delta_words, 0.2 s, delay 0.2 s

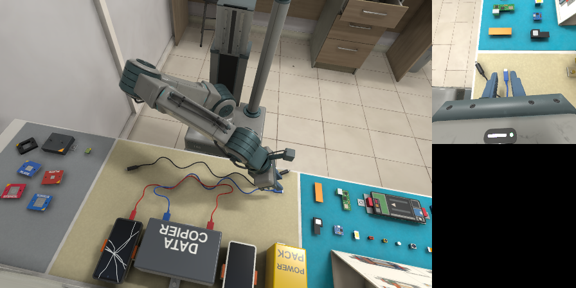R 227 640 308, 61 79 -5, -8 0 -100, 25. Base. Camera 700, 5 82 57, 100 -6 0

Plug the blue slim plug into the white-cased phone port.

R left 1 down 39 near 3 tipaway 0 B500500500
